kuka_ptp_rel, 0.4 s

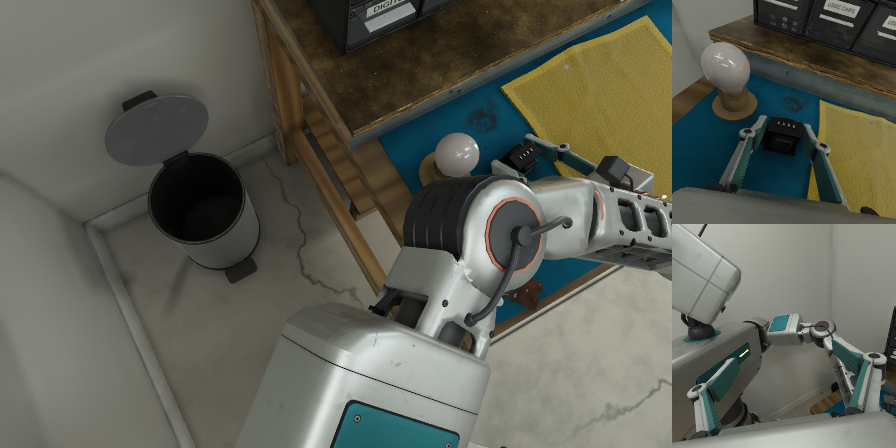R joints 62 33 -17 117 -72 88 -56, 379 -92 1268, -34 94 -7, 94 34 7, 144. L joints 102 -5 -120 75 110 -128 1, 666 122 886, 48 68 -56, 82 -58 0, 57. Torso joints 239. Camera 281 321 1602, 27 5 -96, 28 -96 3

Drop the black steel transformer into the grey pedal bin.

L: PTP_REL {A1 0.65, A2 -0.03, A3 0.20, A4 0.19, A5 0.67, A6 -0.35, A7 0.00}
L: GRIP(35.6)
